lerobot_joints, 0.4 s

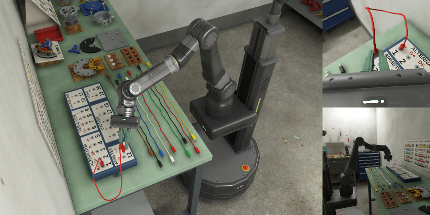R joints -14 31 66 43 53 -63, 668 227 120, 39 66 -64, 86 -51 0, 11. Torso joints 275. Base. Camera 826 958 1146, -27 -62 -74, -91 42 -1
{"j1.pos": -13.8, "j2.pos": 30.8, "j3.pos": 65.8, "j4.pos": 43.4, "j5.pos": 52.8, "j6.pos": -63.3, "grip.pos": 10, "t1.pos": 274.9, "forward.pos": 0.0, "left.pos": 0.0, "turn_left.pos": 0.0}

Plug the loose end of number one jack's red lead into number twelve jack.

{"j1.pos": -12.0, "j2.pos": 32.1, "j3.pos": 68.6, "j4.pos": 46.1, "j5.pos": 51.1, "j6.pos": -68.4, "grip.pos": 0, "t1.pos": 275.0, "forward.pos": 0.0, "left.pos": 0.0, "turn_left.pos": 0.0}
